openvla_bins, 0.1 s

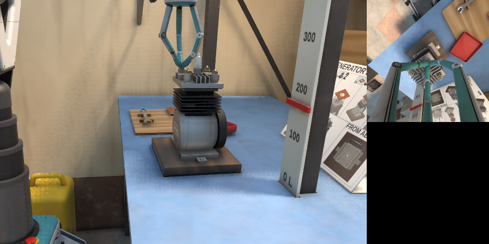R -5 -155 886, 1 97 26, 81 -16 57, 1, tips 0 -6 197, 6 3 197, -7 3 198. Camera 1121, 5 -96 -29

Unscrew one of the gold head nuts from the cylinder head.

128 128 128 128 128 128 25 128 125 128 131 130 129 125 129 129
